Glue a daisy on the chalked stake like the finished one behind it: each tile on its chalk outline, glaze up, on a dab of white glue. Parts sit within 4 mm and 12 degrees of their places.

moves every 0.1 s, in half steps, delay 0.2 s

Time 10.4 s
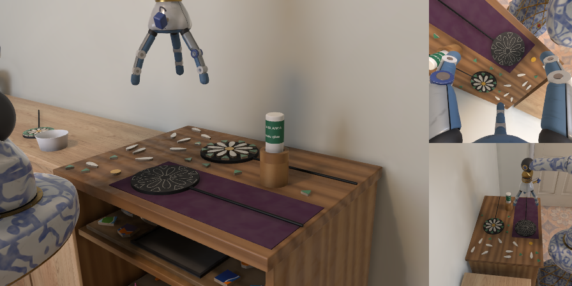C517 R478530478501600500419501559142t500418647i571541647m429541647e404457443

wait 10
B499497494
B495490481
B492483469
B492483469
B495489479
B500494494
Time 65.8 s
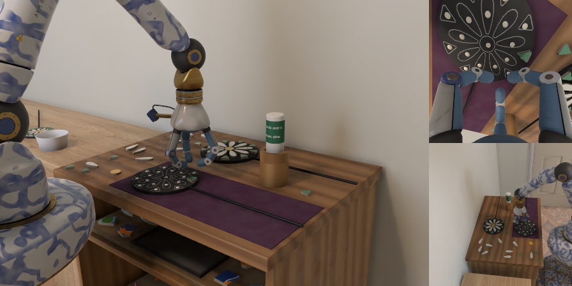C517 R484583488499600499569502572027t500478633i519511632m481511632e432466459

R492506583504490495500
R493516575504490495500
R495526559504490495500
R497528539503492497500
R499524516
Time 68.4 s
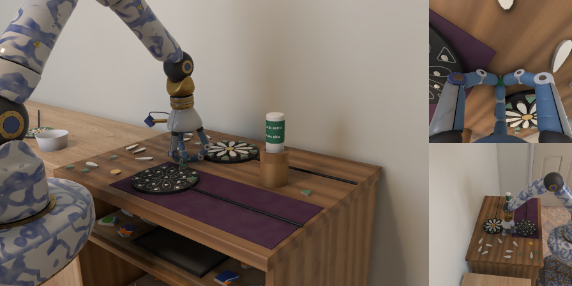C517 R481593514505600502560495580010t500487632i512507632m488507633e434474472

Rt500503498i493496496m508495495
Rt500505497i491495494m510495493
Rm509495494
Rm508496495
Ri492496495
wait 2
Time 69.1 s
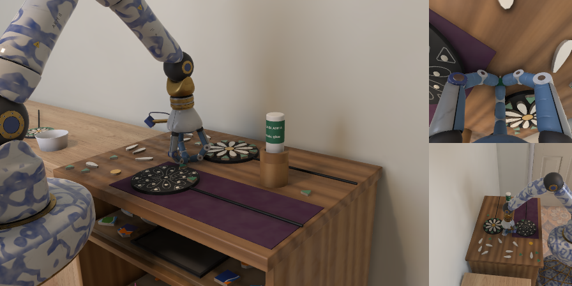C517 R481593514505600502560495580008t500487631i511506631m489506632e434474472

R500494500
R499482498502502501500
R495464490502504501500
R488452478499506502500
R474458455499508502500
R461470432499510502500
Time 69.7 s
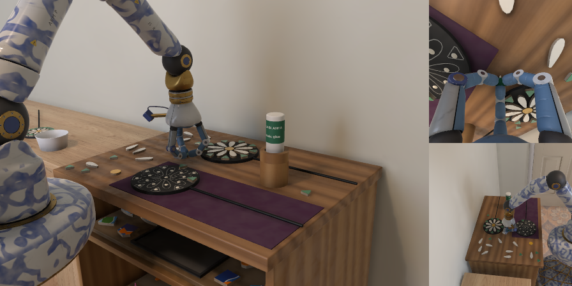C517 R479586512505600503562495578008t500487631i511506632m489506632e431470468

R456482423499512502500
R453494418498512501500
R453500418498512501500
R453500418498512501500
R453504418497510503500
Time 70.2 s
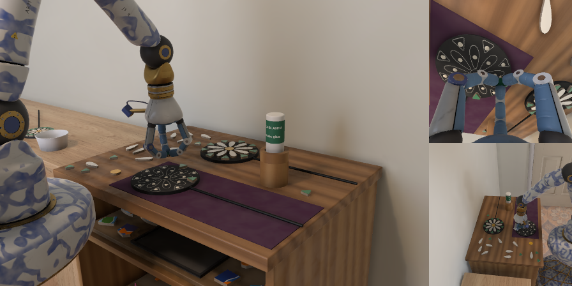C517 R467582490504600502570495571008t500487631i511506632m489506632e421461452

R454508422499510504500
R462516437499510502500
R472522452498508501500
R487524473498506501500
R495520488
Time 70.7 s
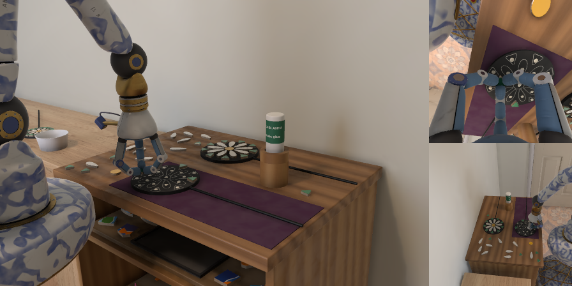C517 R457585471503600502576497564008t500487631i511506632m489506632e415457441

hold
hold
R500500500
hold
hold
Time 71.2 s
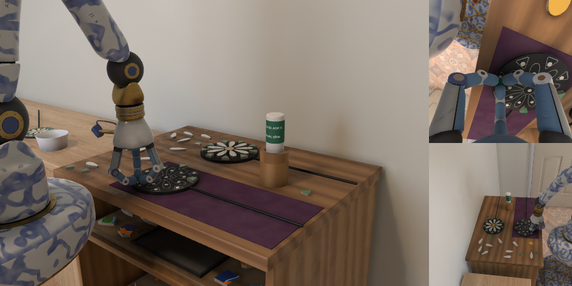C517 R456588470503600501577497564008t500487631i511506632m489506632e416458443

R501506502
R503510505498500499500
R501512502
R500510500
hold
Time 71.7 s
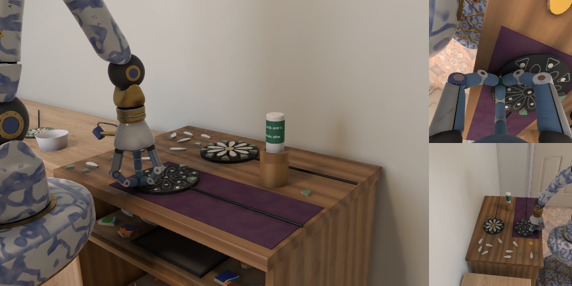C517 R456590471503600500577498564008t500487631i511506632m489506632e418459445

hold
Rt500503498i494497496m506498497
Rt500501499i498499499m502499499
Rt500499500i501500500m499500500
Rt500499500i501501500m499501500
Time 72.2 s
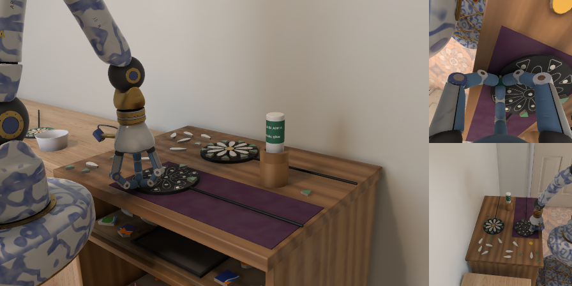C517 R456590470503600500577498564009t500487631i511506632m489506632e418459446

Rt500498500i502501500m499501500
R500502500t500497500i502501500m498501500
Ri502501500m498501500
Rt500499500
R500498500t500499500i503502500m497502500
R500490500t500496501i506504501m494504501
R499482502500496500500t500497501i503502501m496503501
